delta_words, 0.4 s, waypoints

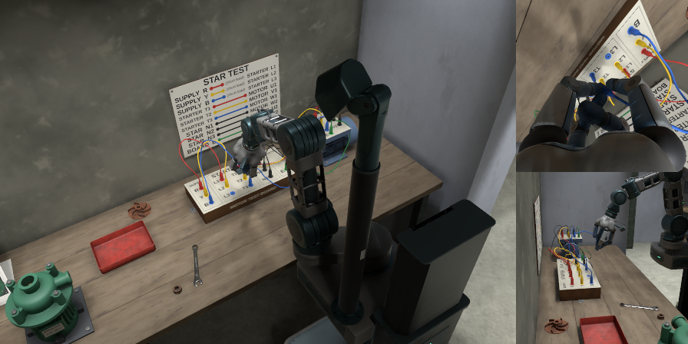R -113 1038 1177, -20 92 33, -40 -38 83, 0, tips 0 -14 154, 23 0 160, 0 -24 98, 0 0 147. Base. Camera 2006, -4 67 74, 100 7 0

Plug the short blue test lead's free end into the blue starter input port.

R left 25 down 43 away 3 tipaway 2 cw 14 tipleft 10t500506497i485500493m500500500r507500495 B500500500
